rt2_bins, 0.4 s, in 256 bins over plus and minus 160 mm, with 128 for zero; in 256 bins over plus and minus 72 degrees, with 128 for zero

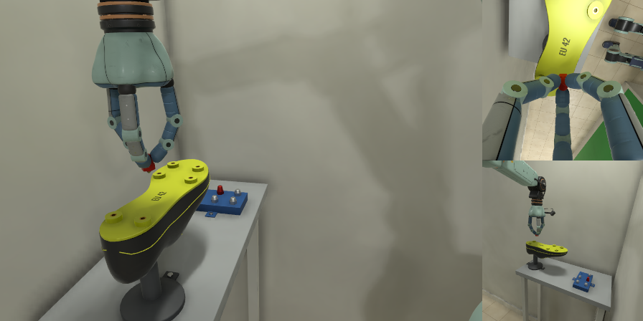R 506 -56 236, 0 -1 -100, -92 40 -1, 8, tips 0 -11 147, 11 6 146, -10 6 146. Base. Camera 349 329 368, 8 -94 -34, -100 -7 -3

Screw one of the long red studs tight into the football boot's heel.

0 127 160 114 128 128 144 255 128 128 128 128 128 128 128 128 128 128 128 128
